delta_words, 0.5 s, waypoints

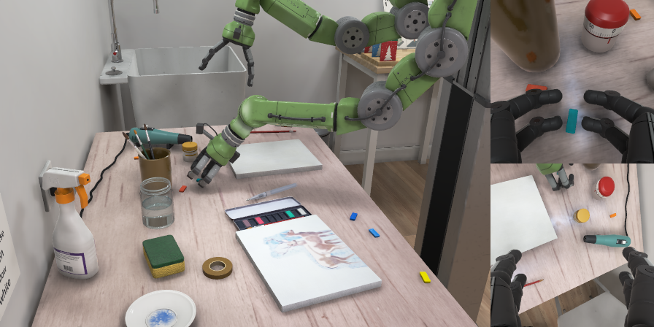R -54 348 1378, -31 94 -10, -95 -31 9, 126, tips 18 -74 147, 18 74 147, -18 74 147, -18 -74 147. L -138 579 1157, -64 76 6, 9 0 100, 24, tips 18 20 131, 18 -19 130, -18 -19 130, -18 20 130. Base. Camera 592, 0 42 91, 100 0 0

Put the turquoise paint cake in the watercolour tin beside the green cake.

R left 1 down 1 away 1 ccw 1 L right 1 up 3 tipaway 0 close 14t500493500i500508500m500507501r500493501 B500500500
